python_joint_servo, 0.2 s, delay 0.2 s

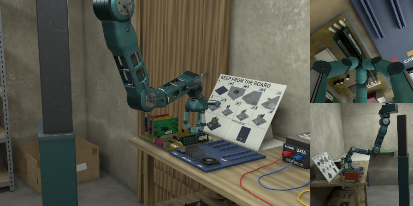R joints -28 15 91 12 -67 162, 467 236 55, 0 1 -100, -70 -72 -1, 8, tips 0 -15 151, 9 5 150, -10 6 150. Torso joints 803. Base. Camera -142 -1293 522, 26 94 -21, 96 -27 0
arm.servo_j([-0.497, 0.262, 1.588, 0.213, -1.175, 2.827])
arm.gripper.move(0.008)
arm.move_thumb(0.000, -0.015, 0.151)
arm.move_index(0.009, 0.005, 0.150)
arm.move_middle(-0.010, 0.006, 0.150)
torso.move(0.803)
base.move(0.000, 0.000, 0.000)

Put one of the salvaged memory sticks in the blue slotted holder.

arm.servo_j([-0.497, 0.256, 1.515, 0.220, -1.100, 2.808])
arm.gripper.move(0.016)
arm.move_thumb(0.000, -0.017, 0.153)
arm.move_index(0.014, 0.008, 0.153)
arm.move_middle(-0.014, 0.008, 0.153)
